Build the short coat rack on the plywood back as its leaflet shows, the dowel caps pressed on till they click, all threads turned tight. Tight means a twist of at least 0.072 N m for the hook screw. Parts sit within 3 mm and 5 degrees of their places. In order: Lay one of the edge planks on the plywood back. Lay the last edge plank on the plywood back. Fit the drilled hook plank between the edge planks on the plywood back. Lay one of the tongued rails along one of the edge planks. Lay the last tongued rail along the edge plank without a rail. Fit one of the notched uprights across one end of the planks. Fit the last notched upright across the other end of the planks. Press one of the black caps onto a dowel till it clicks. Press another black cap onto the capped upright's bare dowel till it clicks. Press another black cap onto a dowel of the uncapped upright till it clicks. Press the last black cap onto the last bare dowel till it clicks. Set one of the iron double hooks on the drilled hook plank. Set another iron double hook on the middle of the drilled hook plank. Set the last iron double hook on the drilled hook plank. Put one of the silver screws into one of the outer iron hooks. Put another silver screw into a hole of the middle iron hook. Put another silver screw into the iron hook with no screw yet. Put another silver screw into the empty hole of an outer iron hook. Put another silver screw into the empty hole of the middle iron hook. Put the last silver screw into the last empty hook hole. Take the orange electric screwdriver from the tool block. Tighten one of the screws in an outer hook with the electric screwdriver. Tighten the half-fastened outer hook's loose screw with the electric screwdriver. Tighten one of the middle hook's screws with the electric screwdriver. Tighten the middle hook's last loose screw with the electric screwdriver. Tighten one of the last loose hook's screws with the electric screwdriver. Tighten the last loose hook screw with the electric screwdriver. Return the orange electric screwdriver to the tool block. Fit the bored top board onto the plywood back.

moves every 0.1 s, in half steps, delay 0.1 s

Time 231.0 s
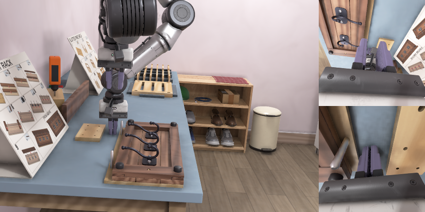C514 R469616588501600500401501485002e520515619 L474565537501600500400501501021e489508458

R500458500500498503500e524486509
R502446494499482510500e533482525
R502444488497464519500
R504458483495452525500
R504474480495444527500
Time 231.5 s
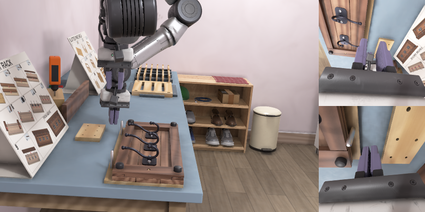C514 R469605587493600499404493471002e527511624 L474565537501600500400501501021e489508458

R504482480494440529500
R505484478494440529500e496502564
R506484477494440532500e490504565
R506482477494440532500e485504561
R508482478496442530500e485504555
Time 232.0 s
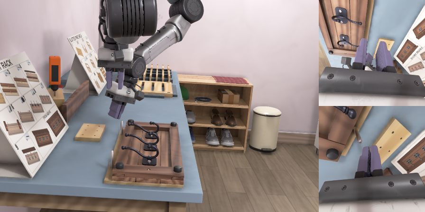C514 R470599581470594483439468427002e527510640 L474565537501600500400501501021e489508458

R507482480500444531500e485504545
R505482478505448538500e496498523
R505480478511454543500e512490502 L500500503
R507480480515456547500e521486491 L496502520506500492500
R505480481515456547500e518488491 L490504543514500483500
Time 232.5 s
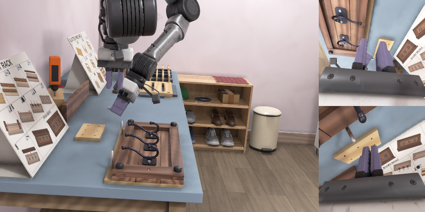C514 R472594575453582467496460408002e526510649 L474565538501600500400501501021e489508458

R505480481515456547500e507494501 L481506573522498474500
R507480480515456547500e490504515 L478510594528498466500
R505480481515456547500 L479516597528500466500
R505480481514460543500 L485522586524500471500
R506486484509468533500 L498530558515500482500
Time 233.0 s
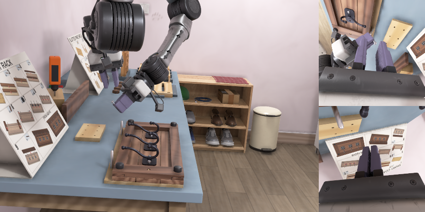C514 R474588569437563454548485414002e526510651 L470567557525595520403525503021e481517470

R505490488506478524500 L508534528
R502494494504488511500 L508522509503500500500
L504508501
R500500500500500500500
hold
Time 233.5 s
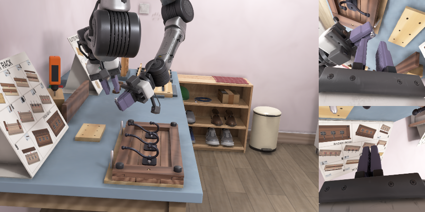C514 R475586567436554446564500423002e521512655 L470573566532591527405532505021e480521476

hold
hold
L503508503
L509518505498500499500
L510522506
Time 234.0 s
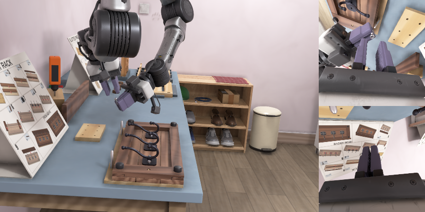C514 R475586567435554446564500423002e521512655 L471575566532591527405532505021e480521476

L508520506
L506518505
L505514504
L503506503
hold
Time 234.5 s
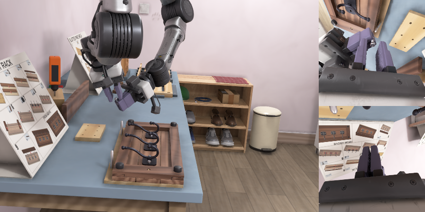C514 R475586567435554446564500423002e521512655 L473580568533591526406533505021e481522478

L500500500
hold
hold
hold
L500500500500500500479
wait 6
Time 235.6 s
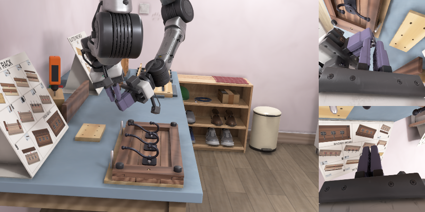C514 R475586567435554446564500423002e521512655 L473580568533591527406533505009e481522479

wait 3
R498500499500500500513
hold
hold
R500500500
hold
hold
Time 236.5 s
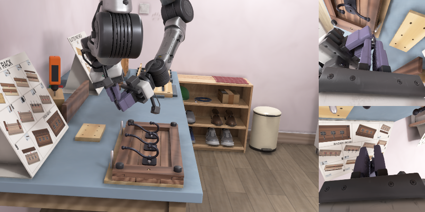C514 R475586566435554446564500423015e521512655 L473580568533591527406533505008e481522479

R508494506
R519484518501500498500
R525484532506500492500
R522490539513500485500
R516492543518500479500
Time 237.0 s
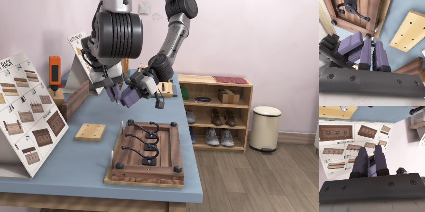C514 R479583572438558448564500423015e524509658 L473580568533591527406533505008e481522479

R515492544521502478500e558450494
R515492547521502478500e510478532 L504496501499500502500
R514494551522500474500e469502565 L509494502496500505500
R515496554524498471500e455508569 L512492505495500506500
R521496562530500465500e460504560 L534506510490500512500
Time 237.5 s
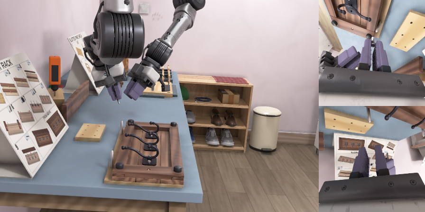C514 R483581585454580462564500423015e531500664 L474579568531592525405531504008e482522479

R525494576536500457500 L566530524483500520500
R531490584537500453500 L591544537478500526500
R528488581536500454500 L597546540476500532500
R522490568532500462500 L585546532478500529500
R514494548525500474500 L570548525482500521500
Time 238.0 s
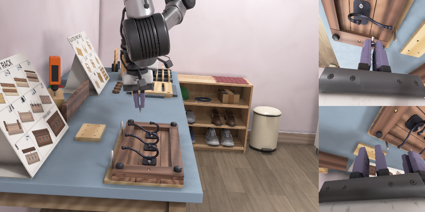C514 R490579605490599491564499423015e523499678 L494588576509599508400509501008e496523491

R507498526514500486500 L544550516488500514500
R503500513 L522546508495500506500
R499500502501502498500 L504530501
L498512499500500500500
hold
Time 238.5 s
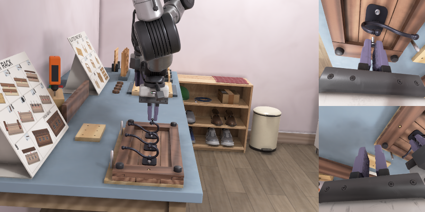C514 R491578610500600500564500423015e522499679 L503599579500600500400500500008e503523502

hold
hold
L500502500
L500508500498500499500
L500512500
L499512502497500500500
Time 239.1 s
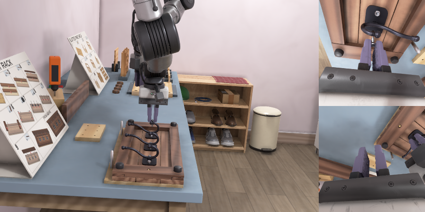C514 R491578610500600500564500423015e522500679 L502600579501600500400501500008e502523503

L500510500496500499500
L500510500497500497500
L500512500497500497500
L500510500
L499510502498500499500e489504507
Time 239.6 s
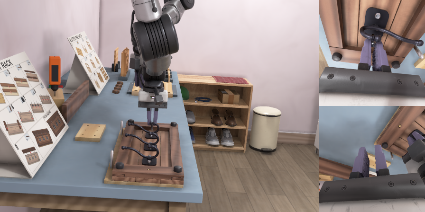C514 R491578610500600500564500423015e522500679 L502603579502600497400502500008e502524505

L500512500
L499512502
L501510498
L501510498
L500512500
